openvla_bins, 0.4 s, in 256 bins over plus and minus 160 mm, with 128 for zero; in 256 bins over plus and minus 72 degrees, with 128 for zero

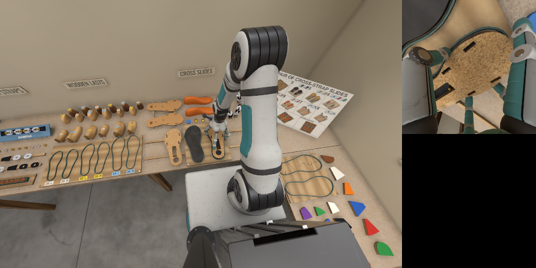R 103 -5 953, 1 51 86, 100 -8 3, 104, tips 0 -63 147, 103 -33 137, 35 49 147, -33 46 147, -103 -34 137. Base. Camera 862, 0 -49 -87

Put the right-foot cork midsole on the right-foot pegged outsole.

128 129 131 128 128 128 144 128 127 128 128 128 128 128 128 128 128 128 128 128 128 128 128 128 128
